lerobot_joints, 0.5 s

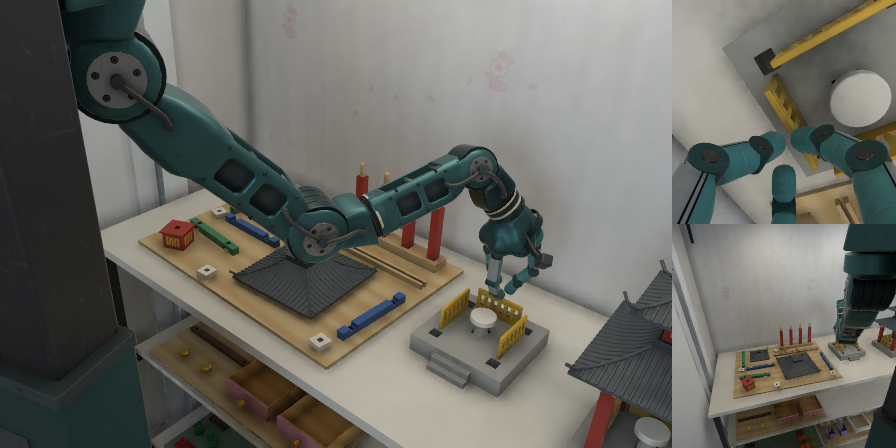R joints 43 38 71 -19 -69 -144, 485 -415 97, 12 -3 -99, -24 97 -6, 14, tips 0 -8 153, 13 7 154, -20 11 152. Torso joints 646. Base. Camera -465 -523 732, 79 36 -50, 42 -91 2
{"j1.pos": 43.2, "j2.pos": 37.5, "j3.pos": 71.2, "j4.pos": -19.2, "j5.pos": -69.1, "j6.pos": -144.4, "grip.pos": 9, "thumb_x.pos": 0.0, "thumb_y.pos": -8.1, "thumb_z.pos": 152.6, "index_x.pos": 12.9, "index_y.pos": 7.4, "index_z.pos": 153.8, "middle_x.pos": -19.9, "middle_y.pos": 11.5, "middle_z.pos": 151.6, "t1.pos": 646.3, "forward.pos": 0.0, "left.pos": 0.0, "turn_left.pos": 0.0}

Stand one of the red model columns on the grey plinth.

{"j1.pos": 42.6, "j2.pos": 36.8, "j3.pos": 74.7, "j4.pos": -18.6, "j5.pos": -70.7, "j6.pos": -145.3, "grip.pos": 11, "thumb_x.pos": 0.0, "thumb_y.pos": -8.0, "thumb_z.pos": 152.6, "index_x.pos": 7.9, "index_y.pos": 3.9, "index_z.pos": 152.6, "middle_x.pos": -28.5, "middle_y.pos": 16.6, "middle_z.pos": 152.6, "t1.pos": 646.3, "forward.pos": -0.1, "left.pos": 0.0, "turn_left.pos": 0.0}
